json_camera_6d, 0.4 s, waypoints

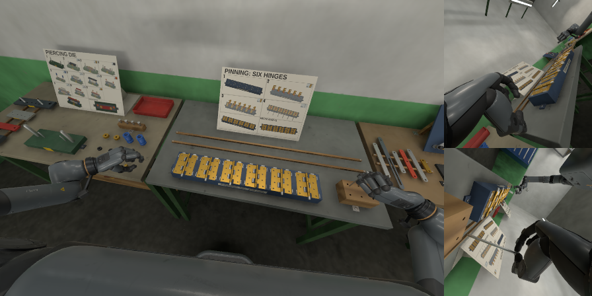R 482 80 570, -13 -76 64, -98 -2 -22, 0, tips 17 35 108, 24 53 109, 6 45 64, -13 42 57. L -329 60 676, 55 20 81, -67 69 29, 15, tips 17 -24 108, 26 -68 109, 6 -44 75, -13 -40 67. Base. Head 6 54. Camera 676, 0 -59 -81
{"right": {"position": [0.482, 0.080, 0.570], "rotation": [-0.178, 0.651, 0.738, -0.975, -0.016, -0.221], "gripper": 0.000, "thumb": [0.017, 0.035, 0.108], "index": [0.024, 0.053, 0.109], "middle": [0.006, 0.045, 0.064], "ring": [-0.013, 0.042, 0.057]}, "left": {"position": [-0.329, 0.060, 0.676], "rotation": [0.498, 0.700, -0.511, -0.669, 0.686, 0.287], "gripper": 0.015, "thumb": [0.017, -0.024, 0.108], "index": [0.026, -0.068, 0.109], "middle": [0.006, -0.044, 0.075], "ring": [-0.013, -0.040, 0.067]}, "base": [0.000, 0.000, 0.000], "head": [0.100, 0.940]}

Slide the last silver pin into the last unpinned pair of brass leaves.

{"right": {"position": [0.388, 0.129, 0.536], "rotation": [0.138, 0.541, 0.830, -0.910, 0.399, -0.109], "gripper": 0.000, "thumb": [0.018, 0.041, 0.105], "index": [0.023, 0.046, 0.105], "middle": [0.006, 0.045, 0.063], "ring": [-0.013, 0.041, 0.057]}, "left": {"position": [-0.329, 0.060, 0.675], "rotation": [0.499, 0.701, -0.511, -0.669, 0.686, 0.287], "gripper": 0.016, "thumb": [0.017, -0.024, 0.109], "index": [0.026, -0.068, 0.109], "middle": [0.006, -0.044, 0.074], "ring": [-0.013, -0.040, 0.067]}, "base": [0.000, 0.000, -0.001], "head": [0.103, 0.940]}
